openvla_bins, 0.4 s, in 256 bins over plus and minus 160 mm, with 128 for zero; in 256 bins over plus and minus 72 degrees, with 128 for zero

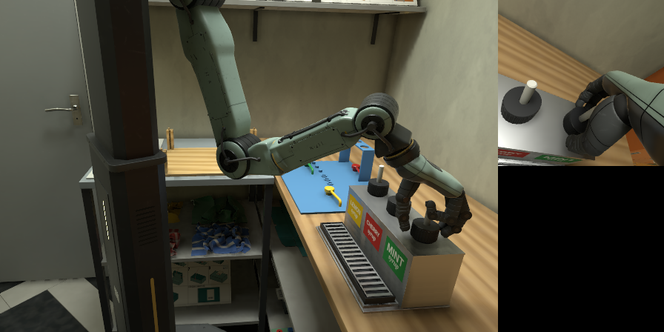R 364 122 712, 2 94 35, 98 4 -17, 56, tips 19 19 149, 31 93 150, 8 93 150, -13 49 79. Base. Camera 533, 3 -93 -37

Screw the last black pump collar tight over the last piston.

128 128 128 129 78 109 123 128 128 128 128 128 128 128 128 128 128 128 128 128 128 128
